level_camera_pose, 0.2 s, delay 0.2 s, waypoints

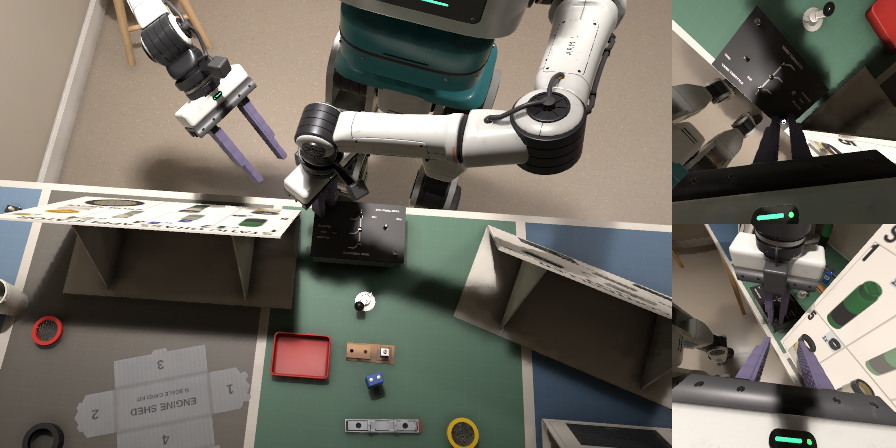R -123 898 468, 53 72 -45, -65 0 -76, 50. L -25 962 420, 0 100 0, -65 -1 -76, 16. Base. Camera 1023, 0 93 37, 100 0 0
R469725367553572455435500424050 L494740355500600500435499424016 B500500500

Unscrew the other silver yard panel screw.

R469724367553572455435500424050 L494740355500600500408499460016
